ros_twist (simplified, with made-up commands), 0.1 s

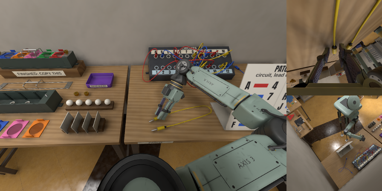R 541 -97 846, -48 45 -75, -86 -39 32, 28. Base. Head -2 47. Camera 236 -3 1312, 68 -2 -73, -3 -100 0

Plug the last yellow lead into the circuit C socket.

twist: {linear: {x: 0.002, y: 0.001, z: -0.006}, angular: {x: 0.00, y: 0.00, z: 0.00}}
gripper: {position: 0.028}
cmd_vel: {linear: {x: 0.000, y: 0.000}, angular: {z: 0.00}}
head: {pan: 0.00, tilt: 0.00}
